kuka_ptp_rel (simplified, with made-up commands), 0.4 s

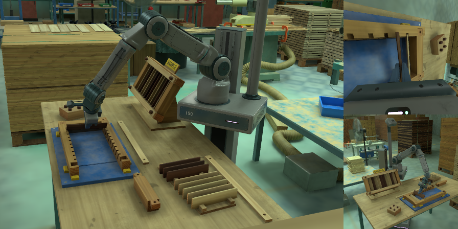R joints 31 54 -12 93 -40 42 39, 412 -448 88, -36 -45 -82, -59 -58 57, 6. Torso joints 613. Base. Camera 1730 534 754, -86 -38 -35, -42 91 4

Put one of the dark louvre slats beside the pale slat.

PTP_REL {A1 1.53, A2 2.83, A3 0.26, A4 -2.15, A5 0.62, A6 0.59, A7 -1.11}
GRIP(0.0)
